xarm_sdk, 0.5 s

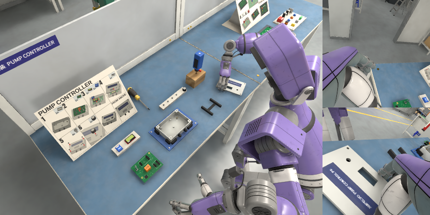R 385 -291 14, -3 3 -100, -28 96 4, 96, tips 15 -18 121, 20 108 123, 4 107 124, -12 108 120. L 275 499 318, 67 -33 -66, -28 -94 18, 96, tips 15 12 123, 21 -106 124, 4 -106 125, -13 -107 122. Base. Camera 236 699 1006, 32 -51 -80, -86 -51 -2
right.set_servo_cartesian([384.7, -291.4, 13.9, 177.9, -1.2, -163.4])
right.set_gripper_position(850)
right.move_thumb(14.7, -17.5, 120.7)
right.move_index(20.3, 108.3, 123.0)
right.move_middle(3.9, 107.0, 124.4)
right.move_ring(-12.2, 107.9, 120.5)
left.set_servo_cartesian([275.1, 498.9, 317.6, 164.7, -46.5, -5.4])
left.set_gripper_position(850)
left.move_thumb(15.0, 12.0, 123.1)
left.move_index(21.1, -105.6, 124.2)
left.move_middle(4.0, -106.2, 125.3)
left.move_ring(-12.6, -106.9, 121.5)
base.move(0.0, 0.0, 0.0)

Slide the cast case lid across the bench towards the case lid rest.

right.set_servo_cartesian([368.4, -270.1, 11.4, 178.4, -1.5, -133.3])
right.move_thumb(13.5, -11.1, 122.7)
right.move_index(22.5, 102.5, 125.9)
right.move_middle(3.9, 106.7, 124.4)
right.move_ring(-12.2, 108.5, 120.7)
left.set_servo_cartesian([275.0, 498.9, 317.7, 164.7, -46.6, -5.5])
base.move(-0.1, 0.1, 0.0)
